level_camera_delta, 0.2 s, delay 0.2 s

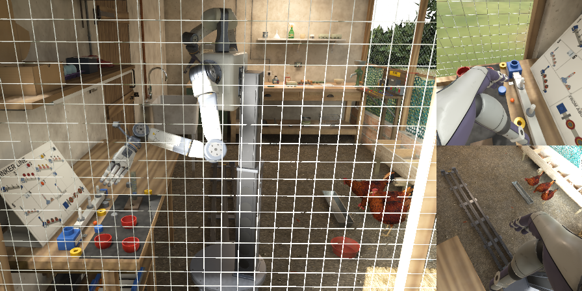R -141 221 2076, -34 92 19, 81 18 55, 96, tips 15 -12 123, 21 106 124, 4 106 125, -13 107 122, -28 104 102. L -445 544 1291, -61 79 -5, -8 0 100, 96, tips 15 12 123, 21 -106 124, 4 -106 125, -13 -107 122, -28 -104 102. Base. Camera 1571, 0 31 95, 100 -1 0

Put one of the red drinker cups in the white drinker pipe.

R500500500500500500500 L500500500500500500500m500500500 B492527499
